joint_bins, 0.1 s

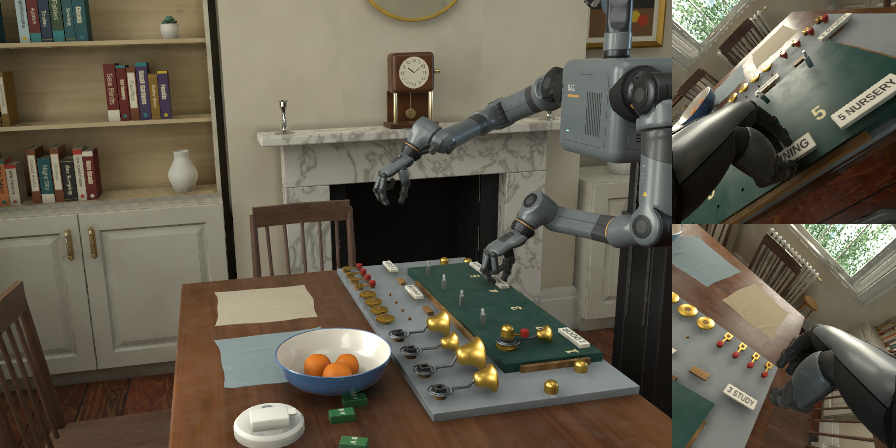R joints 16 72 -34 119 38 -57 51, 556 -298 240, 0 -1 -100, 100 4 0, 30, tips 17 24 124, 26 70 125, 6 70 125, -13 40 67. L joints 2 15 -76 101 -31 -80 83, 322 -62 55, -1 0 -100, -100 -3 1, 19, tips 17 -29 123, 25 -64 125, 6 -65 124, -13 -40 62. Torso joints 763. Base. Camera 1011 1602 654, -14 -96 -24, -99 15 -3

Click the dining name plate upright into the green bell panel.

128 128 128 128 128 128 128 79 128 128 128 128 128 128 128 128 128 128 128 128 128 128 128 129 128 127 128 12 128 128 128 128 128 128 128 128 128 128 128 128 128 128 128 128
